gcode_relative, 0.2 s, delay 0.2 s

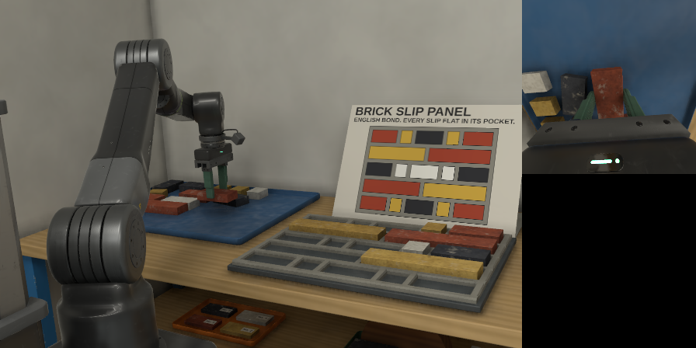R 716 248 61, 0 0 -100, -100 1 0, 50. Base. Camera -540 -657 440, 83 51 -22, 51 -86 -6

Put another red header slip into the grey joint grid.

G91 G1 X-19.8 Y-44.0 Z8.5 A0.0 B0.0 C0.0 S39.5
